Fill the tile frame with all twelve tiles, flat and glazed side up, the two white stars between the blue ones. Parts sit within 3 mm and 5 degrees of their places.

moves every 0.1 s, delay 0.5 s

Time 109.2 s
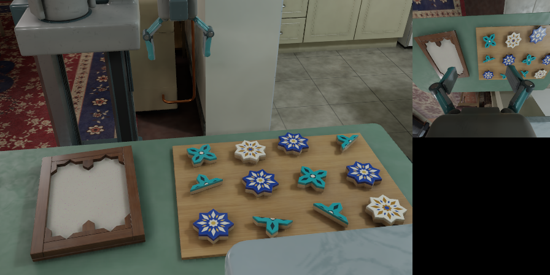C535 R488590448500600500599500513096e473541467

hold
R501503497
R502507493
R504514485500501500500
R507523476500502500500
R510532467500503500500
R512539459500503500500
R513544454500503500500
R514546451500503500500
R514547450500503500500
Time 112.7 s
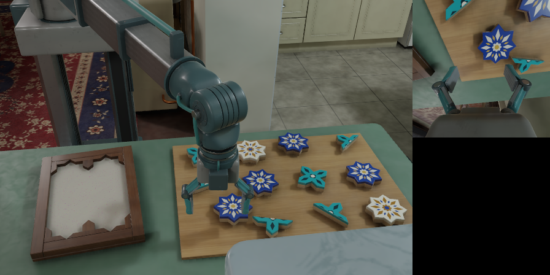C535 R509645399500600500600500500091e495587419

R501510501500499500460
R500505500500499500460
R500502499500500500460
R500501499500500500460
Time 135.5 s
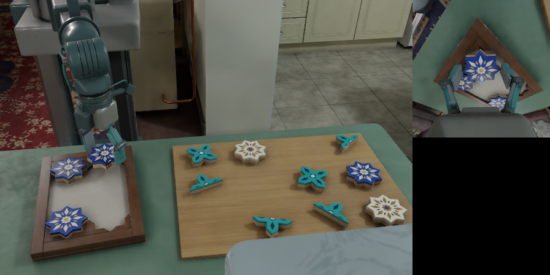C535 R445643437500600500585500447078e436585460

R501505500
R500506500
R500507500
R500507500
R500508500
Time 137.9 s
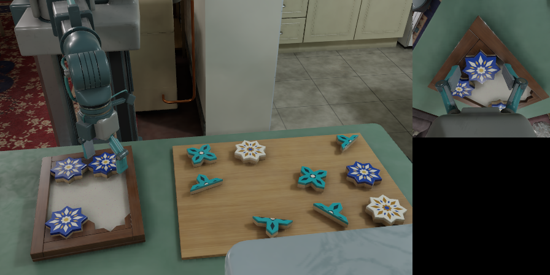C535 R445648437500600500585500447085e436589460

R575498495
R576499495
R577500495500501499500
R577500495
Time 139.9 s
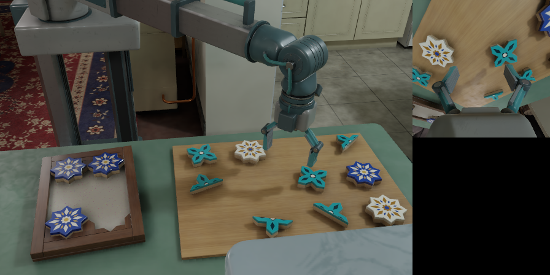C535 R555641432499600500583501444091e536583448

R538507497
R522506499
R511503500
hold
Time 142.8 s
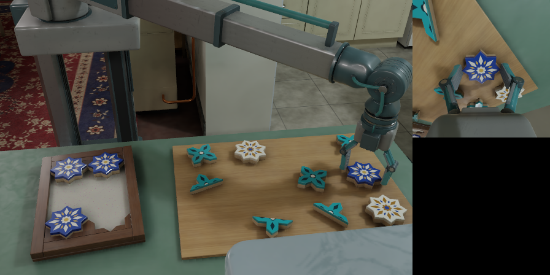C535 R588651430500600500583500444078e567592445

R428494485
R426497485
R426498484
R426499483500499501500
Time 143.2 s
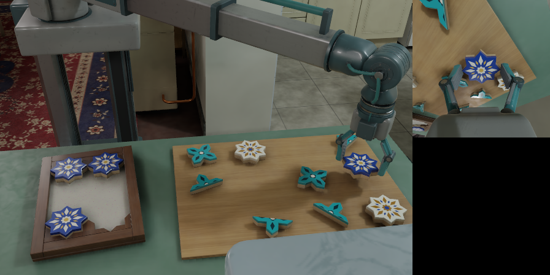C535 R580642428500600500583500444078e558584443

R426500484
R426500484
R426500484
R426499484499499500500
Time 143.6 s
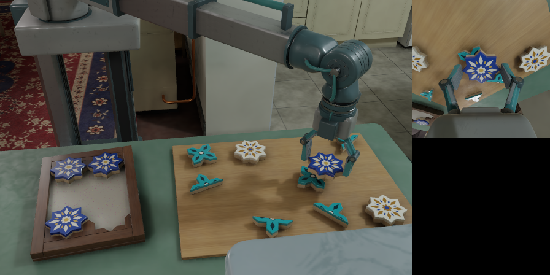C535 R555640422501600500583500444078e536582439

R426499484
R426499484
R426500484
R426500484500499501500
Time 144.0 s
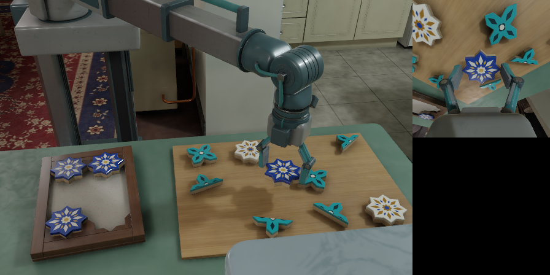C535 R535640417500600500584500445078e515582435

R426500484
R426500484
R426500484
R426501484500499500500
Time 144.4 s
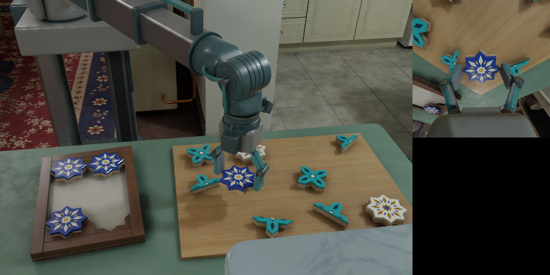C535 R512640412500600500584499446078e494582431

R426502484
R430504485
R436507487
R450508490
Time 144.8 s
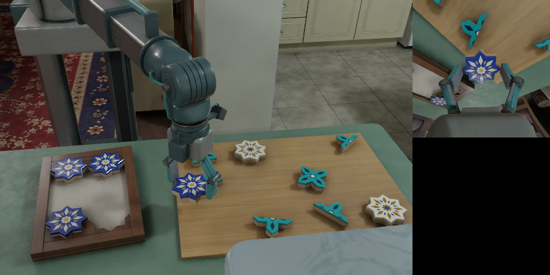C535 R486640406500600500585500447078e473582427

R464508493
R479506496
hold
R496501499
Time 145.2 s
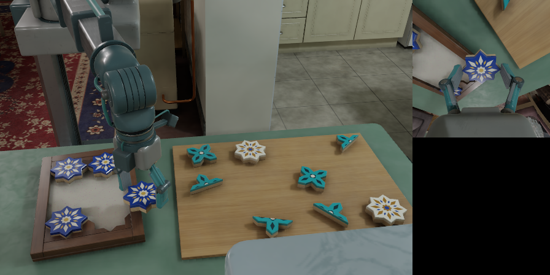C535 R463641400501600500585500447078e454583423

hold
hold
hold
R500500500
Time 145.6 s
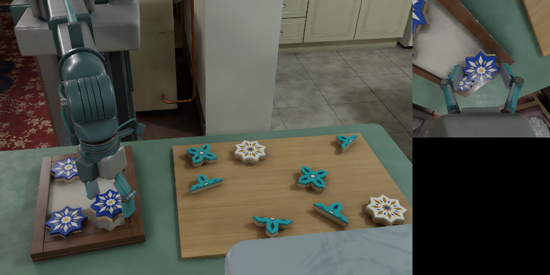C535 R454643398500600500585500447078e446585422

R500502500
R500504500
R500506500
R500507500
R500507500
R500507500
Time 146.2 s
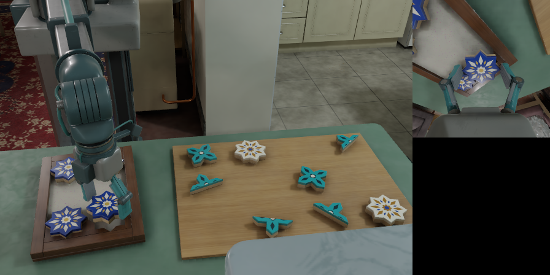C535 R454643398500600500585500447078e446586422

R500508500
R500508500
R500508500
R500506501
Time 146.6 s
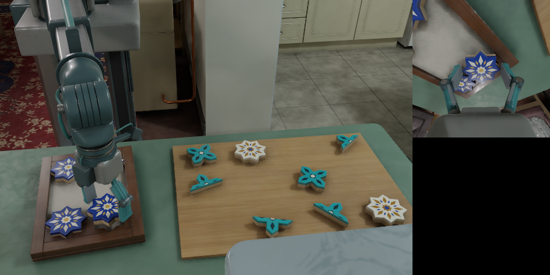C535 R454646398500600500585500447078e446587422

R500504501500499500510
R500502500500499500507
hold
R500500500500500500500
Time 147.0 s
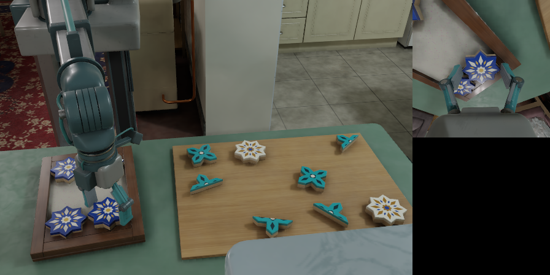C535 R454648398500600500585500447078e446590422

hold
hold
R500493500
R502486501
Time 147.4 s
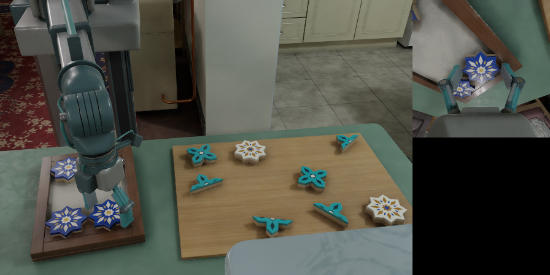C535 R454649398500600500585500448085e446590422

R512480508
R525478518500499500506
R540482528
R550488535
R557494540500499500500
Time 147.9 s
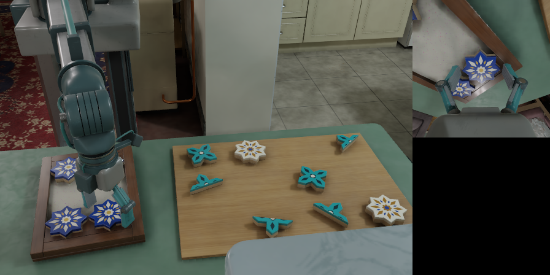C535 R454648398500600500585500448085e446589422

R560498541
R561499542500498500500
R561500542
R561500542
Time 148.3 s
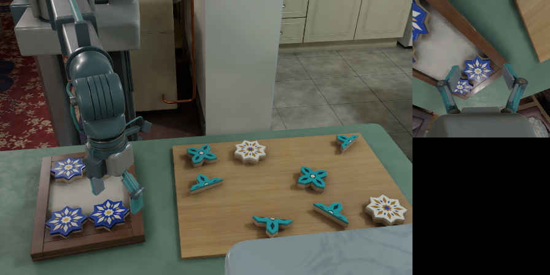C535 R464642405500600500586500448091e454584429

R561500543501499499500
R561500543501499499500
R561500543501498499500
R561501542
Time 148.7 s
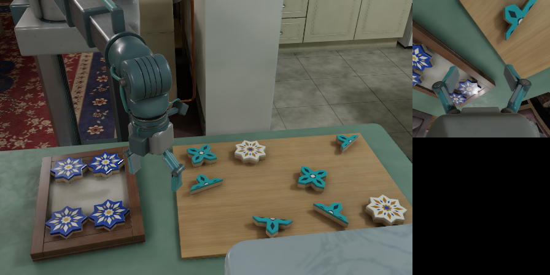C535 R480641417500600499586500449091e470583441

R561502542500498500500
R557505539
R552507536
R540508528
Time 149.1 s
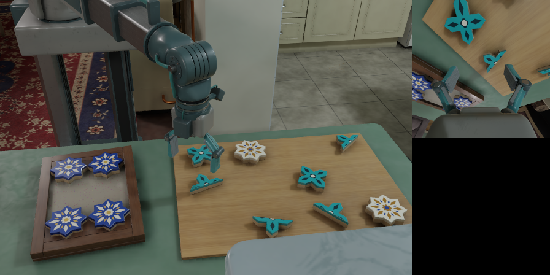C535 R499641431500600500587500451091e486583452

R529507520
R517505512
hold
hold
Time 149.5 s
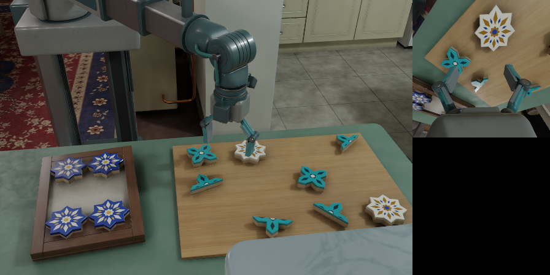C535 R518642444499600500588500452091e502584463

hold
hold
R500507501500499500500
R500514501
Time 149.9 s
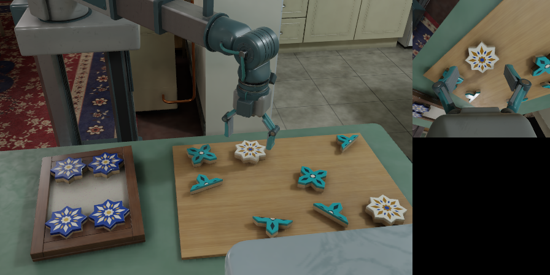C535 R527644451500600500588500452091e508586467

R500519501
R500519501
R500515501
R500510500500500500460
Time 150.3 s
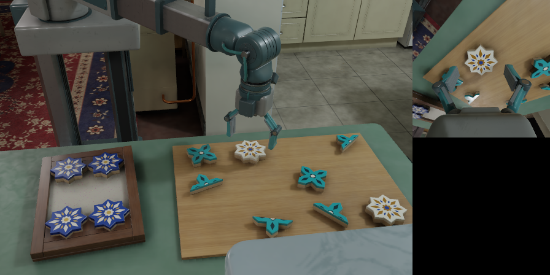C535 R527645451500600500588500452091e509586468

R500505500500500500460
R500502499500500500460
hold
R500500499500500500460
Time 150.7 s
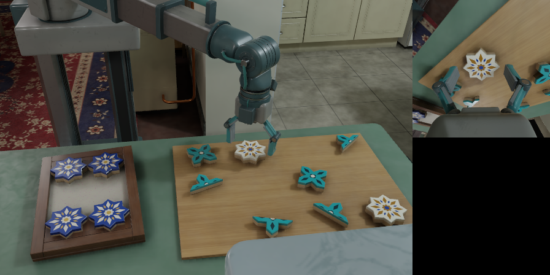C535 R527650451500600500588500453091e509591468

R500500499500500500490
R500500499500500500490
R500500500500500500490
hold
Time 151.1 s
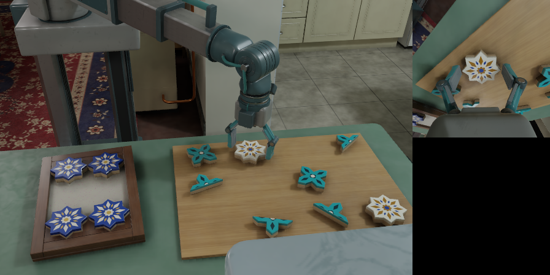C535 R527651451500600500588500453078e509592468

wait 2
R500493500
R498484499
R489473496
R477467492
R459471486500501500500
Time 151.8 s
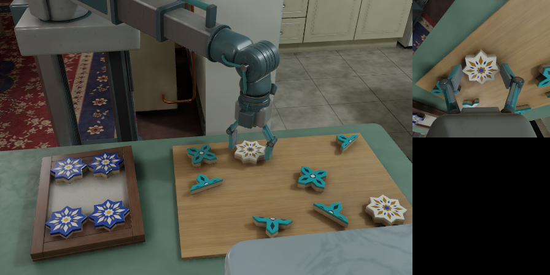C535 R527651451500600500588500453078e509592468

R444480480
R434489476
R429495474500501500500
R428498474
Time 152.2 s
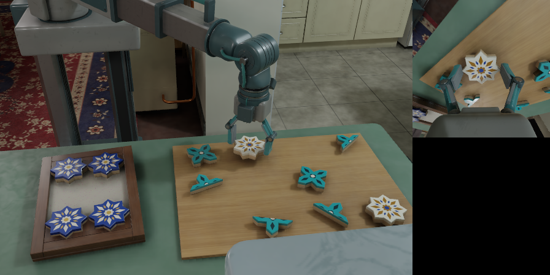C535 R523644450500600500588500453078e506587467

R427499473500502500500
R428500473
R427500473
R427500474500501501500
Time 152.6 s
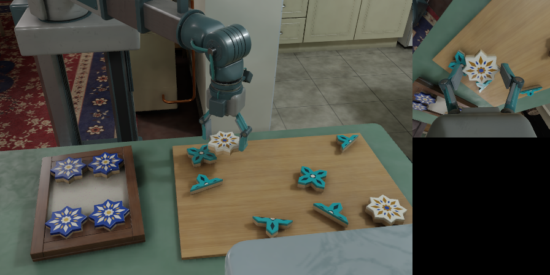C535 R503640442500600500588500452078e489582461

R427500474
R428500474500501501500
R428500474
R427500474499502500500
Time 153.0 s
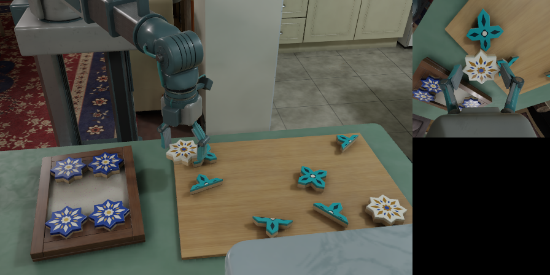C535 R481640433501600500587500451078e469582454

R428502474
R431504475
R438507477500501501500
R450508482500501501500
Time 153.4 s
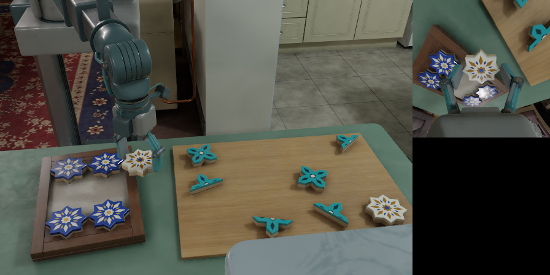C535 R461640425500600501587500450078e450582447

R464508487
R479506493
hold
hold
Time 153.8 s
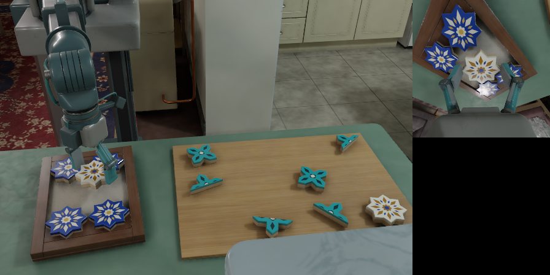C535 R439641417501600500586499449078e431583441

hold
hold
hold
R500501500
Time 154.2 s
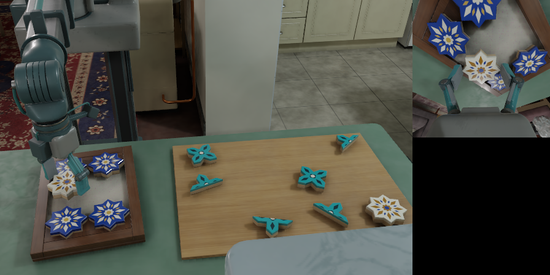C535 R430643413500600500586500448078e424585438

R500504499500501500500
R499506499
R499507500
R500507500
R500507500
R500507500
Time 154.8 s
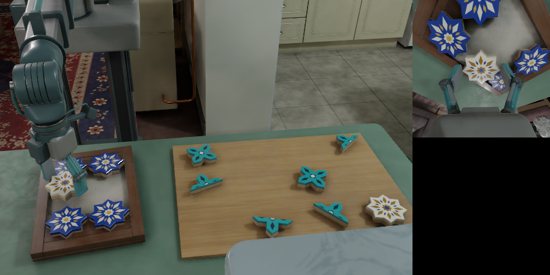C535 R430644413500600500586500448078e424586437

R500508500
R500508500
R500507500
hold
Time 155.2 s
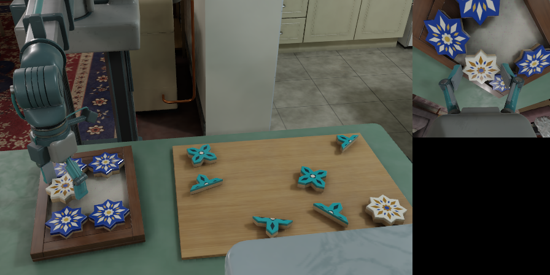C535 R430646413500600500585500447078e424588437

R500503500500500500510
R500501500500500500507
hold
hold
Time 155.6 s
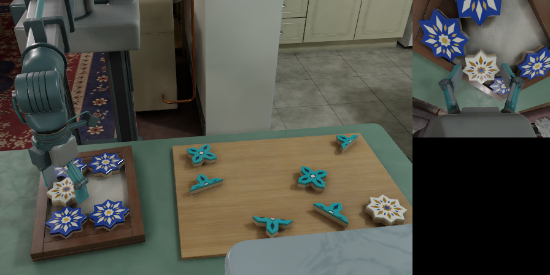C535 R430648413500600500585500447078e424590437

hold
hold
hold
hold
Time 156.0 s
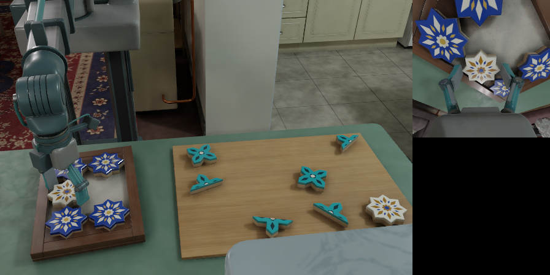C535 R430649413500600500585500447085e424590437

R500493500
R503486500
R515479499500501500500
R531477498500502500506
R549481496500503500500
R563487495500504500500
R570494495500505500500
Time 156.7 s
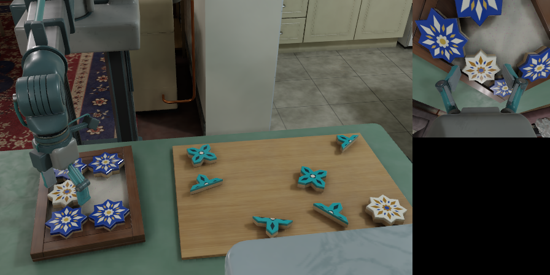C535 R430648413500600500585500447085e424589437

R573498495500505500500
R574499494500505500500
R574500494500505499500
R575500494500505499500
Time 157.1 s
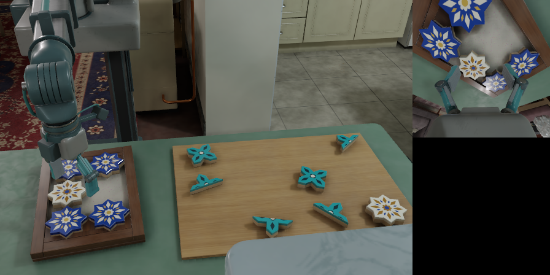C535 R440642412500600500584500446091e435584436

R575500495500505499500
R575500495500504499500
R575500495500504500500
R575500494500504500500
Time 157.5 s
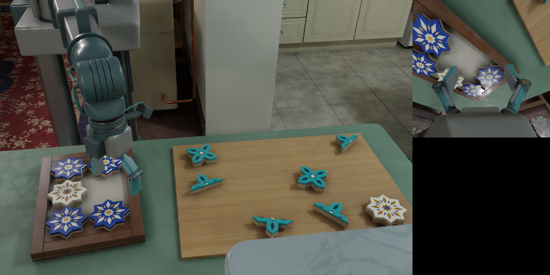C535 R465641411499600500580500441091e455583434

R575500494500505500500
R574500494500505499500
R574500495500505499500
R574500495500504499500
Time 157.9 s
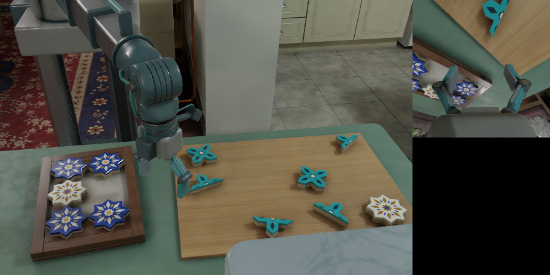C535 R486641410500600500578500437091e476583431

R575500495500504499500
R575500494500505500500
R575500494500505500500
R575500494500505500500
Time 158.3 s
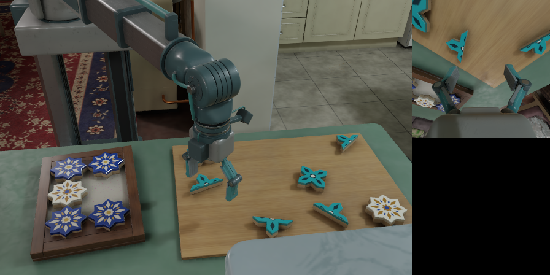C535 R510641408499600500574500433091e498583428

R574500495500504499500
R574500495500504499500
R575500495500504499500
R575501494500505500500
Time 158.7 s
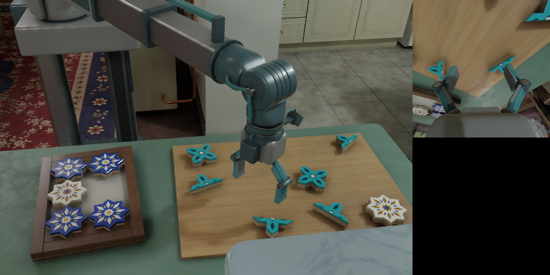C535 R536641407499600500570500429091e520583425

R574502494500505500500
R570504494500505500500
R563506496500504499500
R550507496500503499500
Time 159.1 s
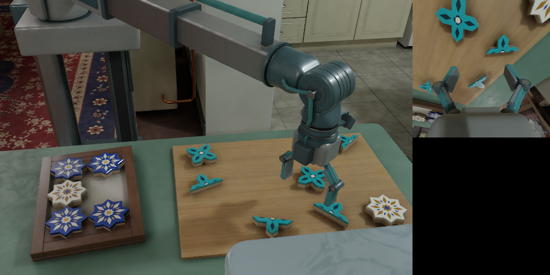C535 R556641406500600500567500426091e542584423

R537507498
R521505498
R511503499500501500500
hold
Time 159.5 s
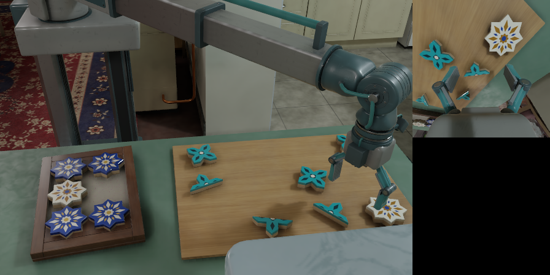C535 R579642404499600500563501423091e563584420

hold
hold
hold
R499509500
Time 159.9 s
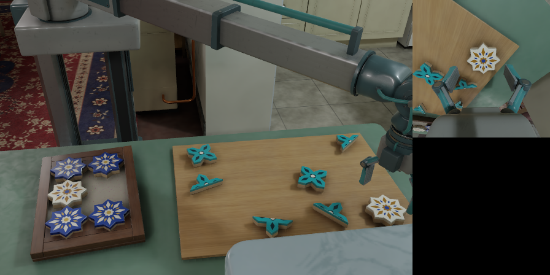C535 R591644404500600500562500421091e572586419

R498517499
R499522499
R500520499
R500514500
R500509500500500500460
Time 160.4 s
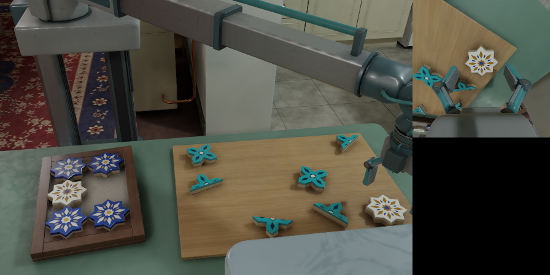C535 R591644404500600500561500421091e572586419

R499505500500500500460
R499502499500500500460
R499501499500500500460
R499500499500500500460
